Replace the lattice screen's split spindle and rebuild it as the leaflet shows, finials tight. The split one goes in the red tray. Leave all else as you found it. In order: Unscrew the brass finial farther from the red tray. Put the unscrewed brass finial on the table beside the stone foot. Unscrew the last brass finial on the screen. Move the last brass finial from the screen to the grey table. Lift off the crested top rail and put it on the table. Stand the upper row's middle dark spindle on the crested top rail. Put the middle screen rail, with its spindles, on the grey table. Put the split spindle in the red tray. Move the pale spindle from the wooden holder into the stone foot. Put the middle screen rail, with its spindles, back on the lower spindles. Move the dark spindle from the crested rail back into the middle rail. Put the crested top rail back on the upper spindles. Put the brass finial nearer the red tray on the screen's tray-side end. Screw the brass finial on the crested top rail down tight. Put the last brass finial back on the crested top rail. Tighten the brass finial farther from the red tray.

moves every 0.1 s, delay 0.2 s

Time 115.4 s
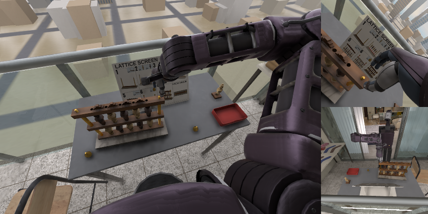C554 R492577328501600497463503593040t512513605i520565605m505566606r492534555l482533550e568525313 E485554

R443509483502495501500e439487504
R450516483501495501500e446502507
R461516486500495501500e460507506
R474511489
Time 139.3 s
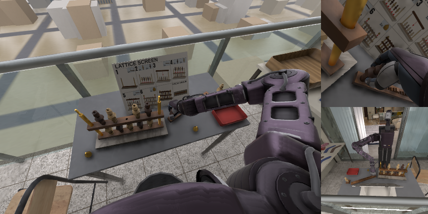C554 R513636339497600499460499592025t513521604i518560606m504559605r490563603l477562592e581557309 E485554

hold
R499500499t500487500i500512500m500512500
Rt501483499i500521499m500517499
Rt502481500i499522499m501517499
Rt500489500i500511499m500507500
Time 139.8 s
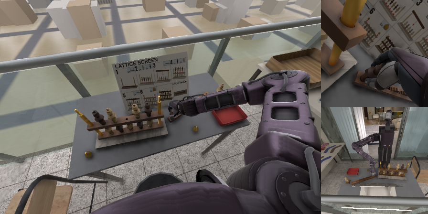C554 R513636339496600499460499592033t513518604i518564606m504564605r490563603l477562592e582557308 E485554

Rt499499500i500497500m500497501
Rt498505500i501492500m499493501
Ri500493500
Rt499504500
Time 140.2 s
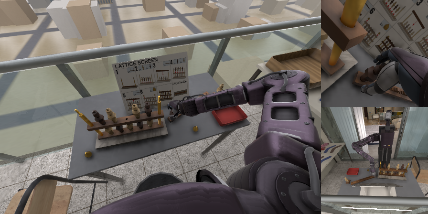C554 R513636339496600499460499592058t513505604i517578605m504573605r490563603l477562592e582557308 E485554

hold
hold
R499487499
R499473500
R498461500e507477496
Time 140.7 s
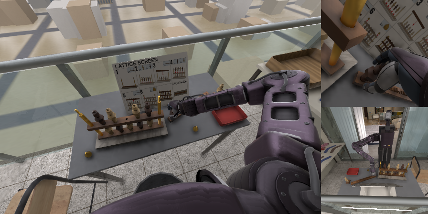C554 R513636339496600499460499592049t512509604i517573605m503569605r490563603l477562592e582557308 E485554

R495454502
R485449509
R475448514e485468510
R467448514500499499500e476465514
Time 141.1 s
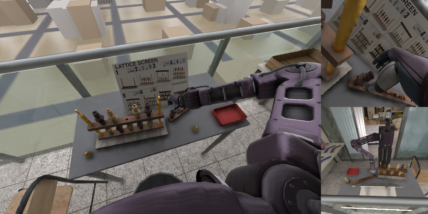C554 R512622340496600499460499592049t512510604i517573605m503569605r490563603l477562592e584550307 E485554

R462450510
R457452502500499499500
R454457494
R451464486500499499500e458473512
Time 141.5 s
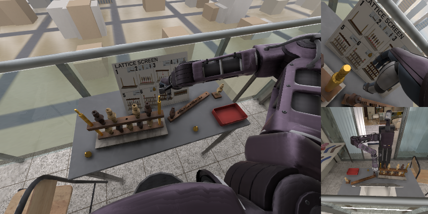C554 R500599345496600499460499591049t512510604i517573605m503569605r490563603l477562592e575535312 E485554

R449471480500498499500e454474510
R449483472501498499500e451481509
R450495464501497499500e449488508
R453505459e445486503
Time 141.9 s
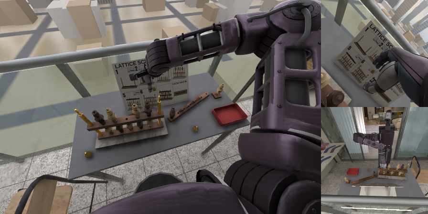C554 R480584340498600499458500591049t512510604i517573605m503569605r490563603l477562592e557524317 E485554

R458511458500497500500e445484497
R467512464e452485493
R477509474500498499500e465490493
R488505486e481495496
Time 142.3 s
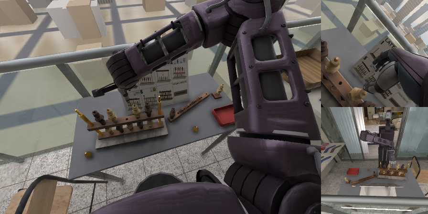C554 R461585325499600500455500589049t512510604i517573605m503569605r490563603l477562592e534518319 E485554

hold
hold
hold
R500513499
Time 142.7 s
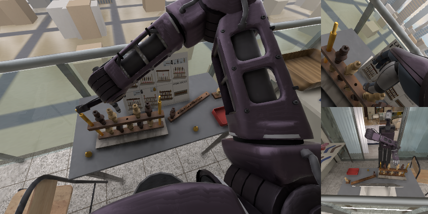C554 R455588318500600500453500588049t512510604i517573605m503569605r490563603l477562592e525515317 E485554

R499527499
R499539499
R500544500e489530509
R500546499e488532508
